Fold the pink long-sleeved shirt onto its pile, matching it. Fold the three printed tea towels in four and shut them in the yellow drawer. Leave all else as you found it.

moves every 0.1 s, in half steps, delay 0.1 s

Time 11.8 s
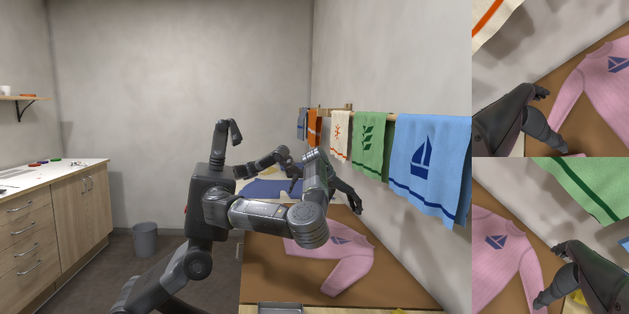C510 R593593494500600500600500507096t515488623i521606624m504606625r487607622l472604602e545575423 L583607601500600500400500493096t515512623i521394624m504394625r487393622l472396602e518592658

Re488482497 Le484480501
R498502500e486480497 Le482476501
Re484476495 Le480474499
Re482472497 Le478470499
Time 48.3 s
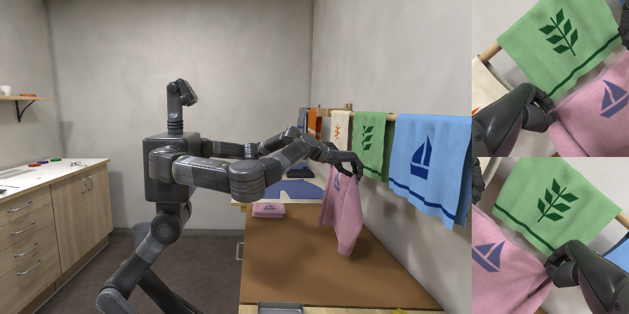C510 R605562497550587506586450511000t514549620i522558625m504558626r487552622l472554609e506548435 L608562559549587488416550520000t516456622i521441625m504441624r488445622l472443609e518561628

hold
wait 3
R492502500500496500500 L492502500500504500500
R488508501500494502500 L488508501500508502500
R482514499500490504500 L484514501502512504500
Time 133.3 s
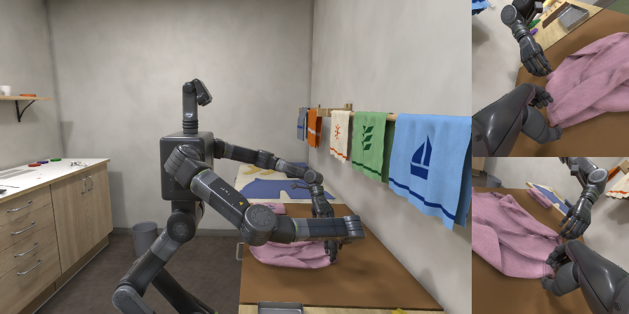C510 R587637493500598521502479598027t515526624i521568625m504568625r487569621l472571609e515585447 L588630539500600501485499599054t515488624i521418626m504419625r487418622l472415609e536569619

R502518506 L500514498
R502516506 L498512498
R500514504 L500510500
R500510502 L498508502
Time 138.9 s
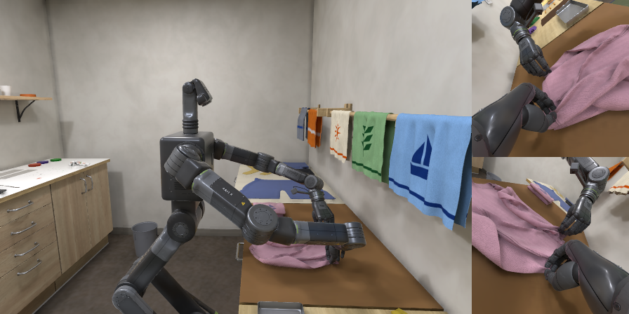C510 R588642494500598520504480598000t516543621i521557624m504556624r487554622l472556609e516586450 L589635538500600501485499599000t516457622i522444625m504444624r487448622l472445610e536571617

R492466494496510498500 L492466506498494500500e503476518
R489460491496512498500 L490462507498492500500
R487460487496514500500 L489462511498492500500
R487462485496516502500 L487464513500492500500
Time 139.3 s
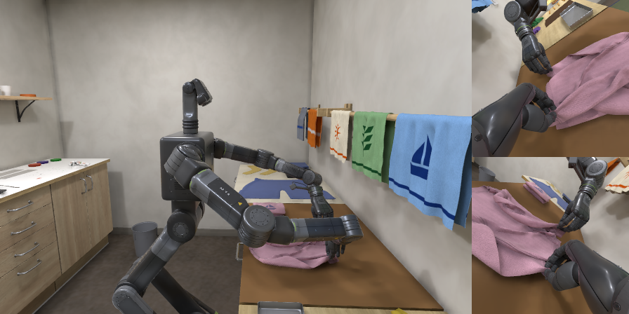C510 R587636493502598518509482598000t516543621i521557624m504556624r487554622l472556609e513585444 L588630539500600500481500598000t516456622i522444625m504444624r487448622l472446610e536568620

R487464485496518502500 L489466515500490500500
R485464481494520500500 L489466517500490500500
R483466477494520500500 L487468521500490500500
R482468473494520502500 L486468527500490500500
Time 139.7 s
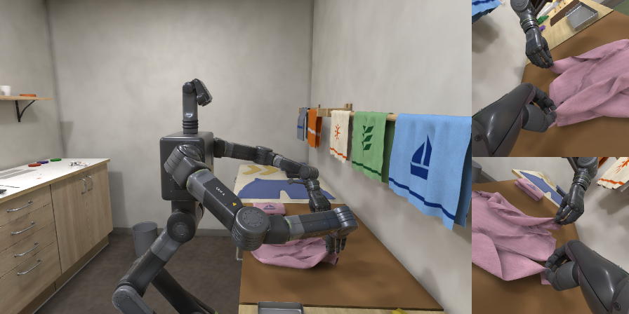C510 R584630489503599514521485597000t516543621i521557624m504556624r487554622l472556609e508583437 L586624542500600500475500597000t516456622i522444625m504444624r487448622l472446610e535564626

R482470471496520502500 L484470531500488500500
R484472471496520502500 L484474533500490500500
R482474469494520502500 L486476535500490500500
R484480471494518500500 L488480533500492502500
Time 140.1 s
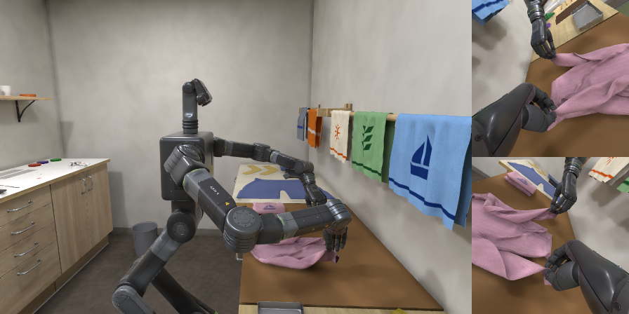C510 R582625483504599511534489593000t516543621i521557624m504556624r487554622l472556609e503580429 L583618547500600500468500595000t516456622i522444625m504444624r487448622l472446610e533561633

R484484473496516500500 L490484529500492502500
R489490483498510500500 L491488521
hold
R498496498
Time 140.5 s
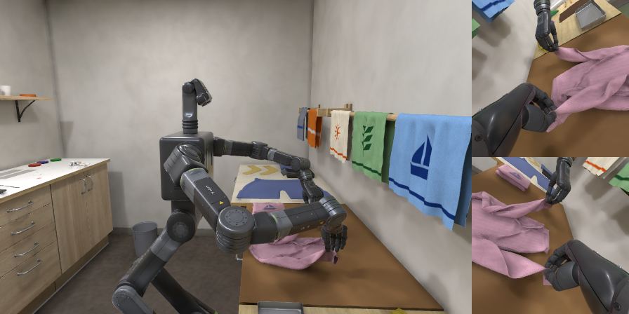C510 R579622478504600508543491590000t516543621i521557624m504555624r487554622l472556609e498578425 L581616552499600500464500593000t515456622i522444625m504444624r487448622l472446610e530559638

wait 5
R498498502
hold
hold
R496496498498504500500 L497494510500496498500
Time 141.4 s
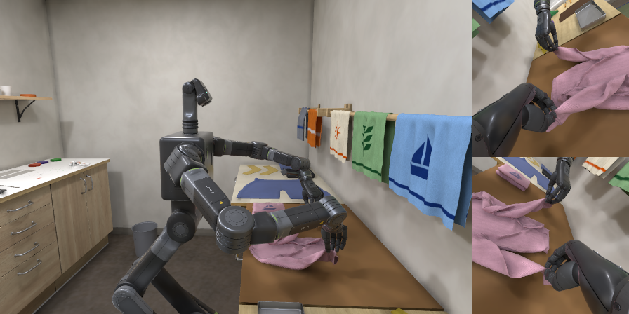C510 R579622478504600508543491590000t516543621i521557624m504555624r487554622l472556609e498578424 L581616552499600500464500593000t515456622i522444625m504444624r487448622l472446610e530559638

R494496492498506500500 L495490518500494498500
R491494487498510502500 L492484531500492498500e487486525
R491494483498512502500 L490482535500492500500e484484529
R489492479498516502500 L491482545500488500500e478484535
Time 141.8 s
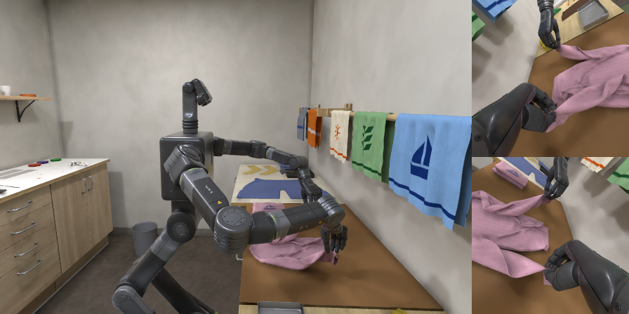C510 R578622476503600507547492588000t515543621i521557624m504555624r487554622l472556609e496578423 L581614556500600500460500592000t515456622i522444625m504444624r487448622l472446610e529558641

R489494477496518502500 L491482551500486500500e474490538
R486494475496520502500 L489484555500486500500e470488542
R486496473496520502500 L489484557500486500500
R484496471496520502500 L492488559500484500500
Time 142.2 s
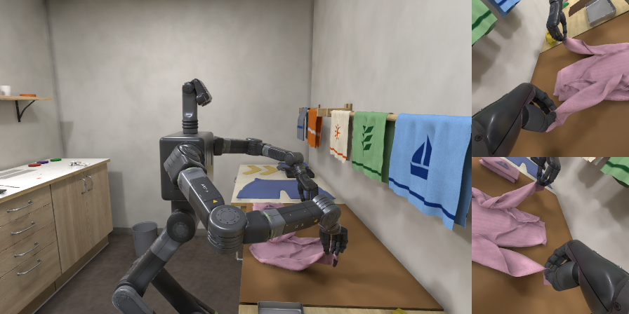C510 R576621472503600504557495582000t515543621i521557624m504555624r487554622l472556609e493576420 L579611565500600500452500588000t515456622i522444625m504444624r487448622l472446610e524555648

R484496471496520502500 L494490558500484500500
R484496471496520502500 L494494558500484500500
R486496471496522502500 L493496557500484500500
R486496471496522502500 L495498556500484500500
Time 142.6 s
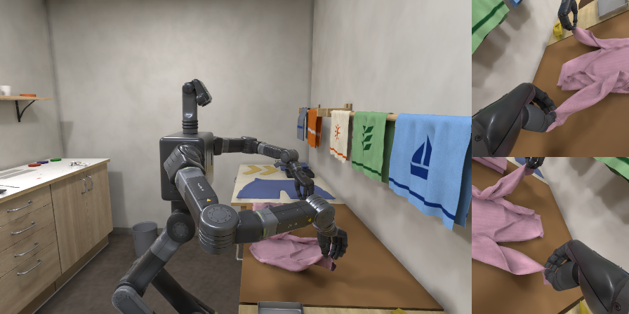C510 R574621466502600502568498574000t515543621i521557624m504556624r487554622l472556609e488574416 L578610576501600500443500582000t515456622i522444625m504444624r487448622l472446610e517554656

R484498471496520504500e477480483 L497500558500486500500
R484500469496520504500 L497506558500486500500
R484500469496520504500 L497510558500486500500
R484502469496520504500 L497516558500484500500
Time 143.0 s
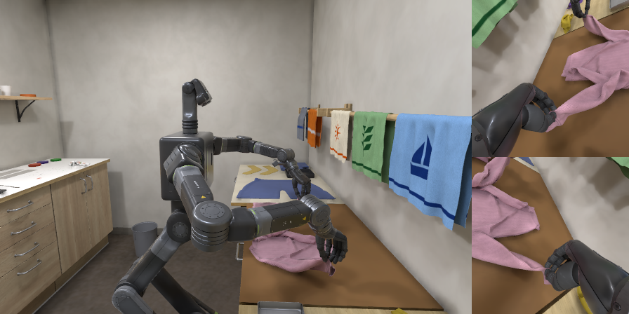C510 R571621460499600499577501564000t515543621i521557624m504556624r487554622l472556609e484570413 L578611587501600500436500577000t515456622i522444625m504444624r487448622l472446610e510553662

R484502469498520504500 L497520558500484500500
R484502469496520506500 L499522558500484500500
R484504467496520506500 L501524556500486500500
R486504469496520504500 L501526552500486500500e479496513
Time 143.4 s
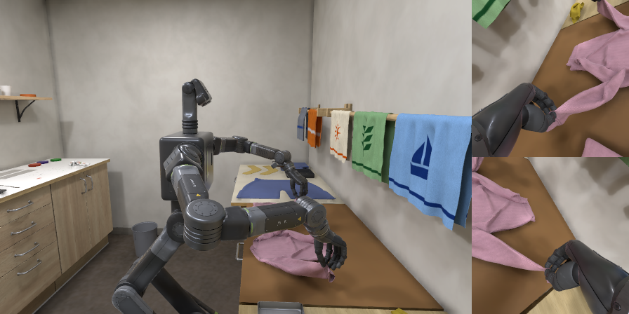C510 R568622454495600497585505553000t515543621i521557624m504556624r487554622l472556609e480568411 L578615598500600500428501569000t515456622i522444625m504444624r487448622l472446610e504554666

R486508469496520504500 L501528550502488500500
R490508471496520506500 L503528546500488500500
R492512472496518506500 L505532542500490500500
R495514476496516506500 L506532534500492500500
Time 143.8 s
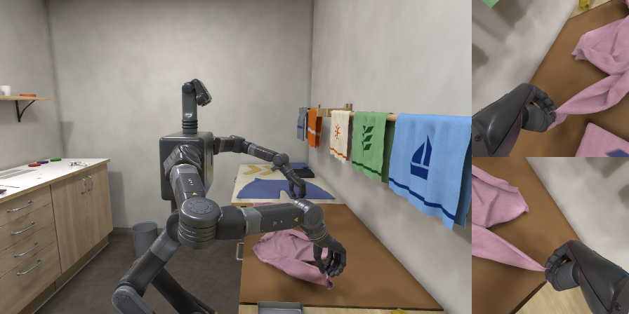C510 R566623448492600496591509541000t515543621i521557624m504556624r487554622l472556609e477567410 L578620607500600500423500563000t515456622i522444625m504444624r487448622l472446610e500554668

R495516480496514506500 L506530528500494498500
R497512484498512506500 L505524524500494498500
R499510490498508504500 L503518518
R500506494 L501510510
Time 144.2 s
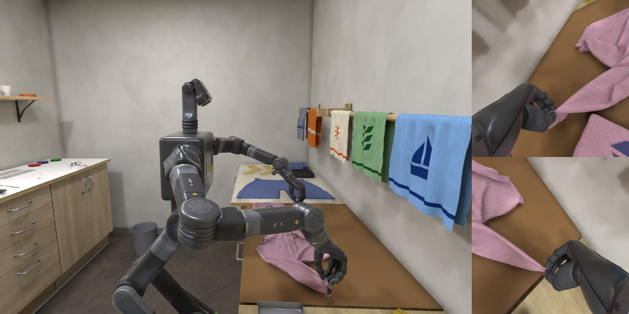C510 R565626444487599495594513532000t515543621i521557624m504556624r487554622l472556609e477567410 L580626612501600500420501560000t515456622i522444625m504444624r487448622l472446610e499555669

L500504504500498500500
hold
hold
hold
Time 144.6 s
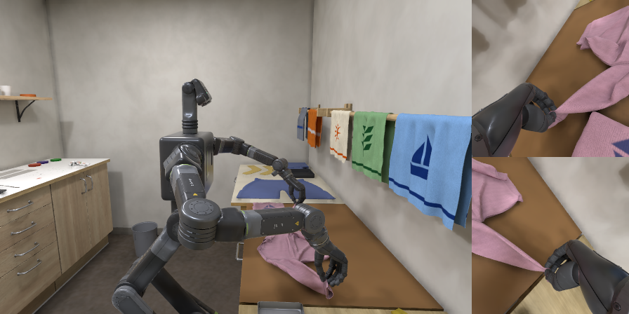C510 R565627444487599495594514531000t515543621i521557624m504556624r487554622l472556609e477567410 L580627613501600500419501559000t515456622i522444625m504444624r487448622l472446610e498556669

hold
hold
L500498498
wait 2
R500498498
hold
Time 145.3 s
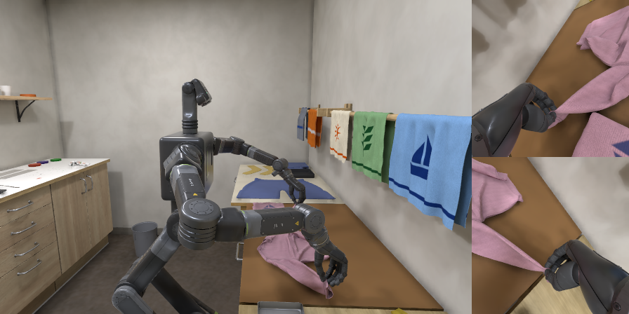C510 R565627444487599495594514531000t515543621i521557624m504556624r487554622l472556609e477567410 L580627613501600500419501559000t515456622i522444625m504444624r487448622l472446610e499556669

hold
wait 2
R500504502 L500504500502500504500
R504514502500500502500 L502512500504500506500
R510524501500498506500 L506522498507500510500
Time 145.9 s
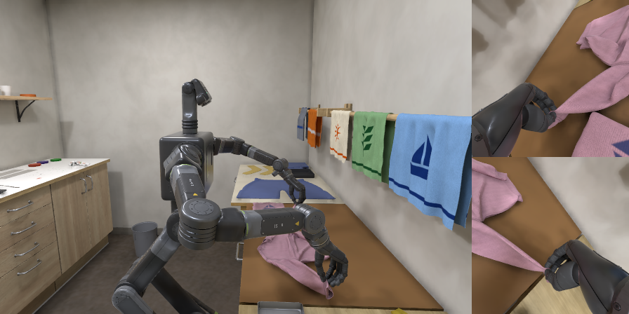C510 R566628444487599495594514532000t515543621i521557624m504556624r487554622l472556609e477568410 L580628613499600501419499559000t515456622i522444625m504444624r487448622l472446610e499556669

R514530501498496506500 L508530498509500511500
R516530505498496506500 L512532495509502511500
R518530507496496506500 L514530495509502511500
R521526509496496508500 L514526495509500511500
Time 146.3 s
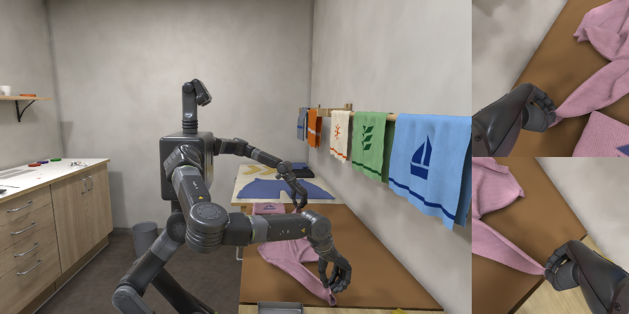C510 R568633444483598494592518533000t515543621i521557624m504556624r487554622l472556609e481571412 L582633612492600506420491559000t515456622i522444625m504444624r487448622l472446610e504558665

R521526511497496510500 L514526493511500513500
R521524513495496510500 L515524489511500513500
R523522515495496510500 L517522483509500511500
R521516515495496510500 L517516483509500510500
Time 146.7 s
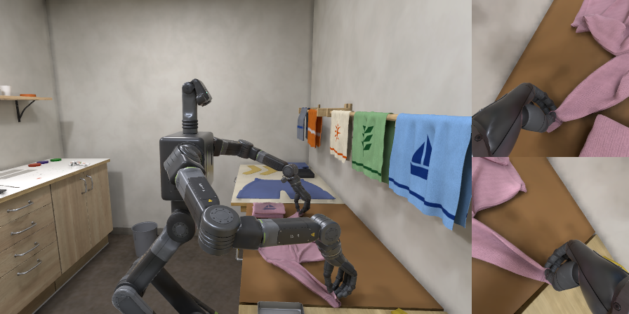C510 R572639446476597491590525535000t515543621i521557624m504556624r487554622l472556609e488575417 L585639611484598512422480559000t515456622i522444625m504444624r487448622l472446610e511560660

R517510511496498508500 L513512487506500508500
R508504508 L508504492
hold
R498498502
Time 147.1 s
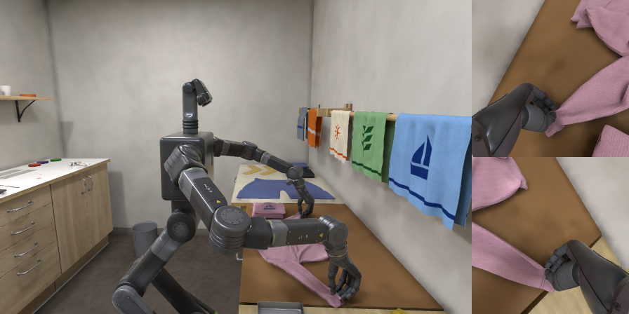C510 R575641448472595489588531536000t515543621i521557624m504556624r487554622l472556609e494577421 L587641609479597515423474558000t515456622i522444625m504444624r487448622l472446610e516562655

hold
hold
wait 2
Lt501496499i499505499m500500501r500498500l500499500
Rt501505499 L500498500t500504501i499500500m500498501r500494500l500494500
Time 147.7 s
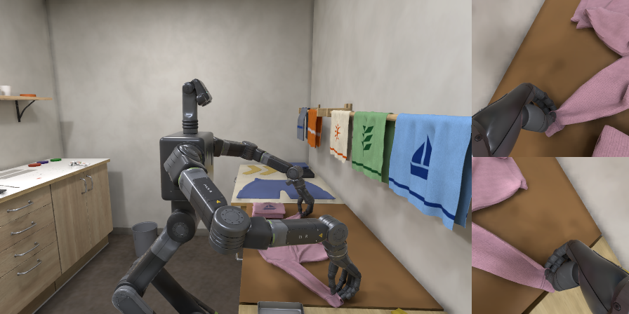C510 R575641448472595489588530536000t515543621i521557624m504556624r487554622l472556609e494577421 L587641609479597515422474558000t515456622i522444625m504444624r487448622l472446610e516562655

R500496500t501502500i500497499m500500501r500501500l500501500 Lt500509502i499497500m500496501r500492500l500493500
Rt500494502i500502500m500504501r500506500l500506500 L502498500t500509502m500497501l500494500
R502496502t500489503i500505501m500506502r500508500l501507500 L502496498t500510501i500494500m500496500r500494500l500494500
R502496502m500505501l500506500 Lt500505500i500497500m500498500r500497500l500497500
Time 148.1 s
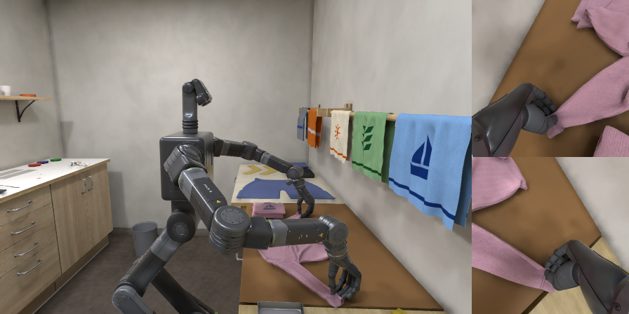C510 R576641448472595489588530536002t515540623i521557624m504558624r487557622l472559609e494577421 L587641609479597515422474558009t515465624i521441625m504441625r487440622l472439610e517562655

R502496502t500491501i500506501m500506500r500506500l500506500 L502494498t500505500i500495500m500495500r500495500l501495500
R502494502t500496500i500502500m500502500r500502500l500503500 L502494498t500502500i500497500m500497500r500497500
R502492502502498498500t500495500i500504500m500505500r500505500l500505500 L502492498498500498500t500504500i500496500m500496500r500496500l500495500
R502486502504496494500t500498500i500502500m500502500r500502500l500502500 L502488498498502496500m500497500
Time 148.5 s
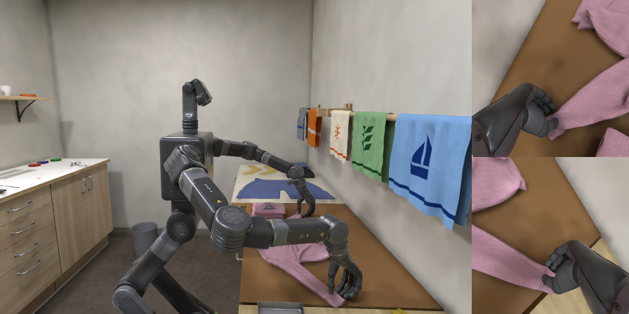C510 R576640448472595489588530536018t515530624i521563625m504563625r487564622l472566609e495577422 L588640608479597515422474558019t515470624i521436625m504436625r487435622l473434610e517562654

R504480502504494492500t500496500i500504500m500504500r500504500l500504500 L504480498496502496500t500504500i500496500m500496500r500497500l500496500
R504474502503494490500m500502500 L506474496496502494500r500497500
R506470504503494490500t500496500i500504500m500504500r500504500l500504500 L506470496496502494500t500504500i500496500m500497500r500496500l500497500e500486504
R504468504503494490500m500502500r500502500 L504468496498504494500m500497500l500497500
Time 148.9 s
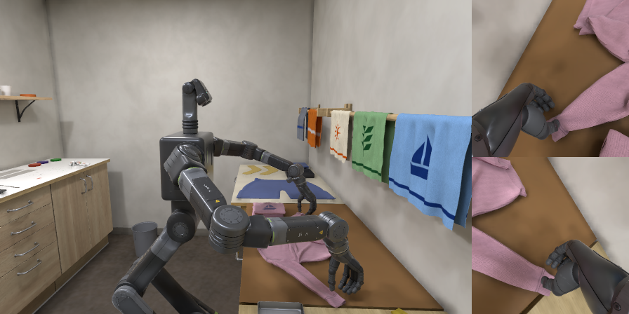C510 R578637449478597490588525540026t515527624i521567625m504567625r487568622l472570609e494576421 L589637607482598513422478559027t515474624i521432625m504432625r487432622l473429610e517561655

R504468504506494492500t500496500i500504500m500504500r500504500l500504500 L504468496496504494500t500504500i500497500m500497500r500497500l500497500
R500466504506494492500i500502500m500502500r500502500 L502468494i500497500m500497500r500497500l500497500
R498468508506492492500t500497500i500502500m500503500r500503500l500503500 L498468492496504496500
R497468510504490492500t500498500i500502500 L495468490496506494500t500502500m500498500
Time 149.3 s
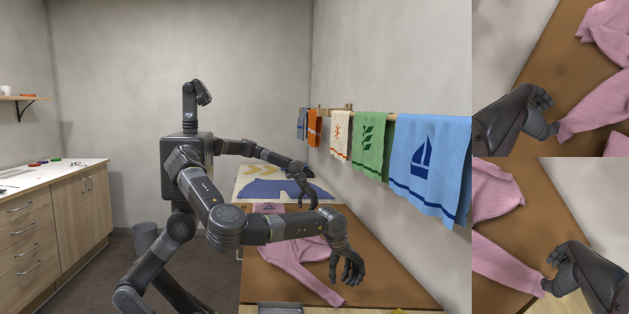C510 R579631450484598492588518544033t515523624i521571625m504571625r487572622l472574609e492575419 L590631606486598511423482561034t515478624i521428625m504428625r487428622l472426610e516558656

R497470512504490494500 L493470490494508494500
R495470514504488494500t500498500i500502500m500501500r500501500l500501500 L491470487494508494500i500499500r500499500l500499500
R493470518504488494500 L489470483494508494500
R491470521504488494500m500501500r500501500l500501500 L487470481496506494500t501501500i500499500m500499500l500499500
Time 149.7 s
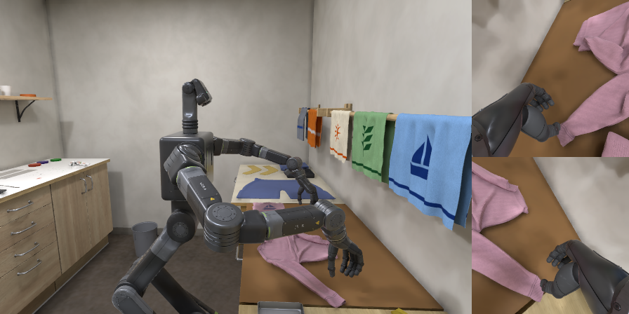C510 R578626452489599494585513551037t515521624i521573625m504573625r487573622l472575609e491573418 L589626604490599508426487566037t514479624i521427625m504427625r487426622l472425610e514557658

R489468525506490494500e493484490 L485468479496506494500
R488468527506490494500t500499500i500501500m500501500r500501500l500501500e491486490 L483468477496508494500t500502500i500499500r500499500l500499500
R488468529506488494500 L480468473494508494500
R486468531504488494500t500498500i500501500m500502500r500502500l500502500 L478468473494508494500i500499500m500499500r500498500l500498500
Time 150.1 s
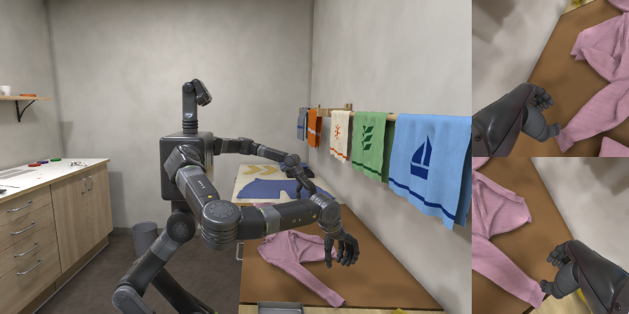C510 R577620457493600496582508557039t515520624i521574625m504574625r487574622l472576609e489571416 L587620599494600506429492570039t515480624i521426625m504426625r487426622l472424610e512556660

R484466533504488494500 L478466471494506496500
R482464537504490494500i500501500 L476466469494508496500t500501500i500499500m500498500
R482466539506490494500 L474466466496508494500i500499500
R482468537506490496500 L472468468496508494500
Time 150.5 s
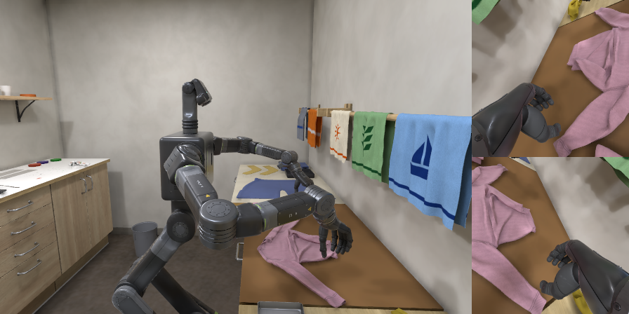C510 R574614463498600498578503563042t514518624i521575625m504576625r487576622l472578609e488570415 L583614594497600502432497573042t515481624i521425625m504425625r487424622l472422610e511554661

R485478525504492498500 L481476477
hold
hold
L498500500
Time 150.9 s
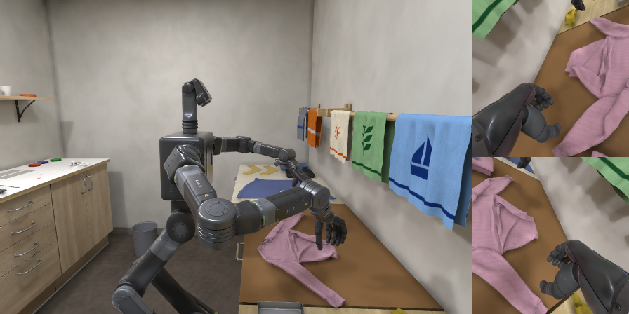C510 R572611467499600500575500566042t514518624i521575625m504576625r487576622l472578609e488569415 L580611590500600501434499575042t515482624i521425625m504424625r487424622l472422610e510553662

hold
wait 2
L496498502
hold
hold
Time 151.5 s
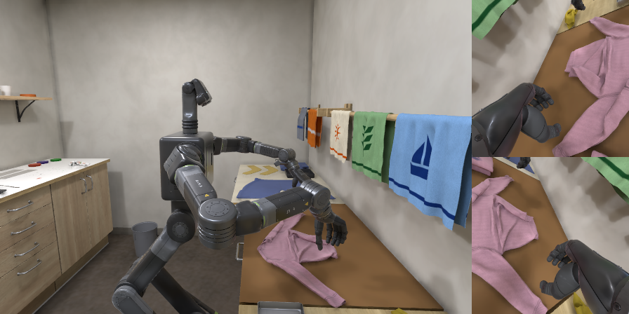C510 R573611467499600500575500566042t514518624i521575625m504576625r487576622l472578609e488569415 L580611590499600501434499575042t515482624i521425625m504424625r487424622l472422610e510554662

hold
R500498502500498498500 L499500488498506500500
R502500504500496498500 L502504474498512498500e517498487
R504504506502492498500 L503506458498518498500
R504506508502490500500t501501500i500499500 L507508449498520498500
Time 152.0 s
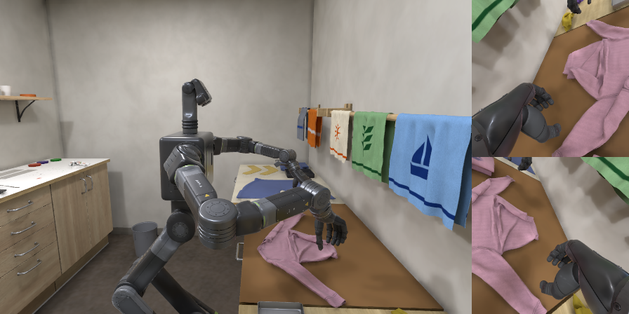C510 R573611468500600500574500568042t514518624i521575625m504576625r487576622l472578609e488570415 L580612587500600500437500578042t515482624i521425625m504424625r487424622l472422610e511554661

R507508510504488498500m500499500 L506510440498526500500m500501500
R507508512504486498500r500499500l500499500 L508512433498530500500m501500500r500501500
R509508511504486498500 L510514429496534498500t500496500i500502500m500501500
R509508513502484498500 L510516425496536498500t500500501i500499500m501500500
